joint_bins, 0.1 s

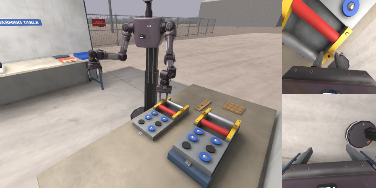R joints 13 8 17 91 13 -107 81, 490 -393 166, 0 0 -100, -93 38 0, 110. L joints 26 7 13 62 -38 -89 32, 565 307 80, 0 -1 -100, 16 -99 1, 36. Torso joints 915. Base. Camera 1457 474 619, -81 -33 -48, -37 93 0

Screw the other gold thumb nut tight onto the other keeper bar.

128 128 128 128 128 128 128 255 125 126 125 132 150 128 152 83 128 128 128 128
